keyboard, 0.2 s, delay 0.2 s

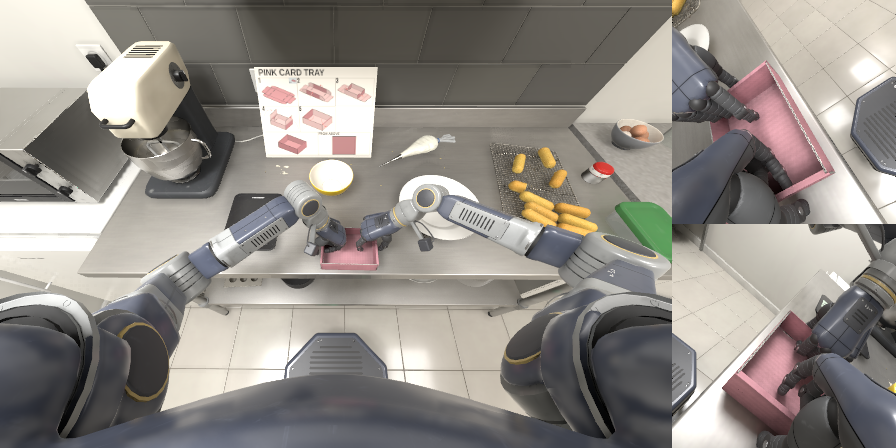R 105 624 310, -3 100 0, -100 -3 -7, 27, tips 22 16 125, 21 76 125, 5 40 63, -10 38 59, -21 38 54. L -35 631 300, -34 94 -2, -94 -34 -6, 7, tips 24 -23 124, 18 -50 117, 6 -41 64, -10 -39 58, -21 -39 53. Base. Head 0 58. Camera 640, 0 85 53, 100 0 0

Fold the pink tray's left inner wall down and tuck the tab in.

R> thumb -2 -4 5 index -1 1 0 L> z13 thumb -4 -7 0 index 0 -4 1
